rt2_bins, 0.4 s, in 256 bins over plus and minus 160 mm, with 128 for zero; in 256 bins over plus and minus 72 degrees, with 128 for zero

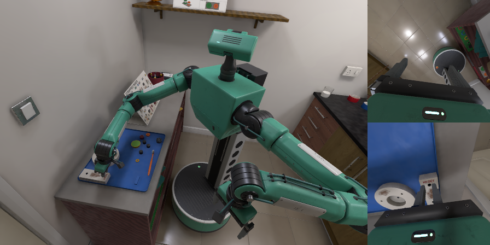R 699 -105 72, 18 -15 -97, 65 76 0, 18. L 390 449 313, 0 0 -100, 0 -100 0, 110. Base. Camera 675 564 900, -44 -64 -63, -85 52 7

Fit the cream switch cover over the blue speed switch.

0 128 126 127 128 128 128 214 128 128 128 128 128 128 0 128 128 128
